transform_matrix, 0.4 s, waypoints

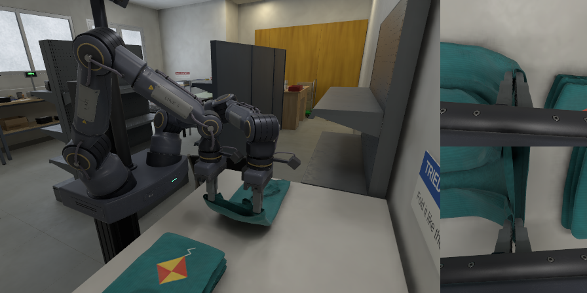R 450 -91 923, 0 0 -100, 0 -100 0, 4. L 594 -91 923, 0 -5 -100, 2 -100 5, 4. Base. Camera 770 -631 1302, -44 83 -33, 89 46 -3
right matrix: 1.000 -0.002 -0.002 0.450 -0.002 -1.000 -0.001 -0.091 -0.002 0.001 -1.000 0.923; gripper: 0.004
left matrix: 1.000 0.016 0.000 0.594 0.016 -0.998 -0.052 -0.091 -0.001 0.052 -0.999 0.923; gripper: 0.004
base: 0.000 0.000 0.000

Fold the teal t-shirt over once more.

right matrix: 1.000 -0.001 -0.004 0.450 -0.001 -1.000 0.000 -0.049 -0.004 0.000 -1.000 0.956; gripper: 0.006
left matrix: 1.000 0.025 0.004 0.593 0.025 -0.997 -0.068 -0.049 0.002 0.068 -0.998 0.956; gripper: 0.000
